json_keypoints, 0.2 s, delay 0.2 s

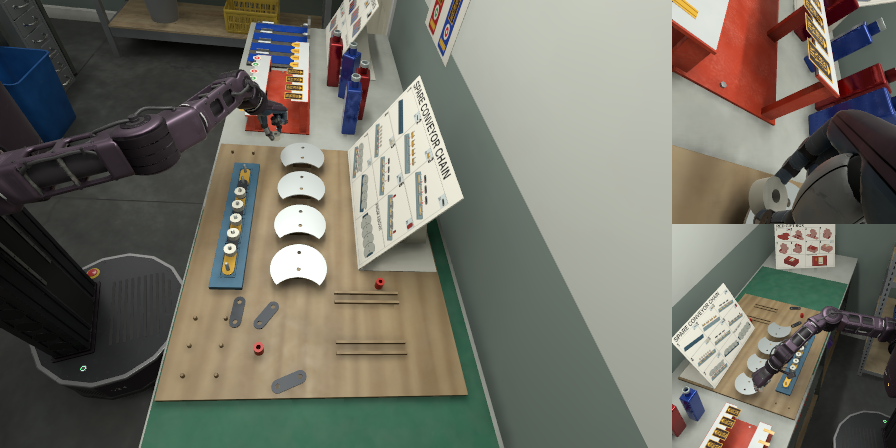R 646 67 916, 19 -19 -96, 72 69 0, 13, tips 13 21 104, 12 55 106, 6 38 54, -8 35 49, -18 34 44. Base. Camera 500 -714 1527, 27 56 -78, 95 -31 11
{"arm": {"points": [623.4, 89.6, 1031.7, 633.8, 55.6, 915.9, 657.7, 78.5, 916.1], "thumb": [12.6, 20.6, 104.4], "index": [12.4, 55.0, 105.8], "middle": [5.7, 37.6, 53.9], "ring": [-8.5, 34.6, 48.7], "little": [-18.0, 34.3, 43.8]}, "base": [0.0, 0.0, 0.000]}

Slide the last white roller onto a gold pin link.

{"arm": {"points": [557.9, 25.3, 1042.8, 572.5, -4.2, 926.9, 587.0, 9.7, 927.0], "thumb": [13.3, 29.4, 102.7], "index": [13.4, 46.4, 103.7], "middle": [5.7, 37.2, 54.3], "ring": [-8.8, 34.0, 49.5], "little": [-17.7, 34.3, 43.7]}, "base": [0.1, -0.1, 0.000]}
